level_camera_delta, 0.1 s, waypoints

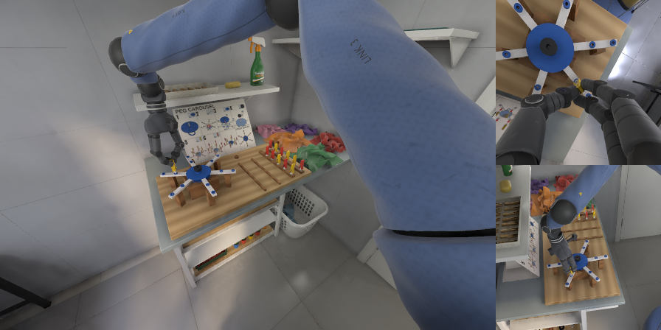R -299 353 538, 5 99 -16, -59 -10 -80, 0, tips 0 -10 175, 15 13 179, -15 1 174. Base. Head -10 35. Camera 515, 0 58 82, 100 0 0

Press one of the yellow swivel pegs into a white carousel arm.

R500514500500500500500t500515493i500482493m500494497 B500501500 E501500
